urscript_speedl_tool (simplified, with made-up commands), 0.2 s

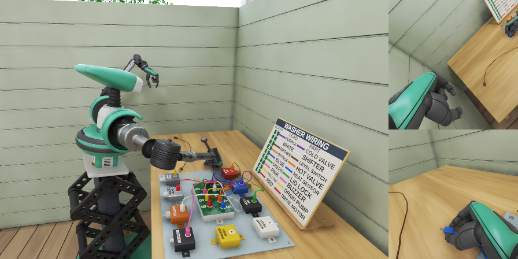R 75 580 1140, -46 71 53, 75 0 66, 3, tips 16 33 125, 16 58 126, 7 44 74, -10 40 66, -21 39 60. L -298 214 1645, 0 100 -1, -100 0 2, 16, tips 15 -25 124, 16 -68 125, 7 -43 74, -10 -40 65, -21 -39 60. Base. Camera 594, 0 32 95, 100 0 0

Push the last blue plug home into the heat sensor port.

right: speedl(in_tool([0.011, 0.000, -0.016, 0.01, -0.05, -0.02]), a=5)
right: rq_move(255)
right: set_thumb([0.008, 0.054, -0.019])
right: set_index([0.010, -0.047, -0.022])
right: set_middle([0.000, 0.000, -0.008])
right: set_ring([0.000, 0.000, -0.010])
right: set_little([-0.001, 0.000, -0.005])
left: speedl(in_tool([0.000, 0.000, 0.000, 0.00, 0.00, 0.00]), a=5)
left: rq_move(214)
left: set_thumb([0.000, 0.000, 0.000])
left: set_index([0.000, 0.000, 0.000])
left: set_middle([0.000, 0.000, 0.000])
left: set_ring([0.000, 0.000, 0.000])
left: set_little([0.000, 0.000, 0.000])
set_base([0.000, 0.000, 0.00])
